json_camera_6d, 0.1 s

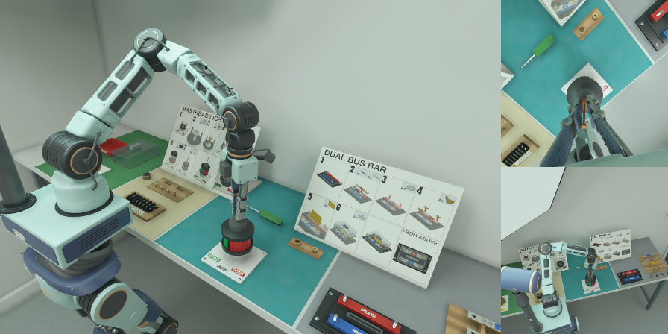R -34 125 883, -4 87 49, 47 45 -76, 12. Base. Camera 712, 4 -87 -49
{"arm": {"position": [-0.034, 0.125, 0.883], "rotation": [0.883, -0.202, 0.424, 0.468, 0.450, -0.760], "gripper": 0.012}, "base": [0.000, 0.000, 0.000]}

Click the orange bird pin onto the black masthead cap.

{"arm": {"position": [-0.034, 0.132, 0.887], "rotation": [0.883, -0.200, 0.425, 0.468, 0.449, -0.761], "gripper": 0.007}, "base": [0.000, 0.000, 0.000]}
